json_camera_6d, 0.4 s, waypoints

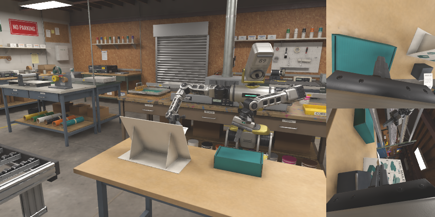R 120 126 1587, 31 30 -90, 4 -95 -31, 0. L 403 172 1252, -30 93 21, -88 -36 32, 0. Base. Camera 638, 0 -97 -23
{"right": {"position": [0.120, 0.126, 1.587], "rotation": [0.950, -0.058, 0.307, 0.041, -0.951, -0.307], "gripper": 0.000}, "left": {"position": [0.403, 0.172, 1.252], "rotation": [-0.374, 0.083, -0.924, -0.877, -0.357, 0.323], "gripper": 0.000}, "base": [0.000, 0.000, 0.000]}

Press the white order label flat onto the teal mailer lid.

{"right": {"position": [0.239, 0.128, 1.501], "rotation": [0.959, -0.120, 0.256, -0.015, -0.925, -0.379], "gripper": 0.000}, "left": {"position": [0.403, 0.172, 1.252], "rotation": [-0.374, 0.083, -0.924, -0.876, -0.357, 0.323], "gripper": 0.000}, "base": [0.000, 0.000, 0.000]}
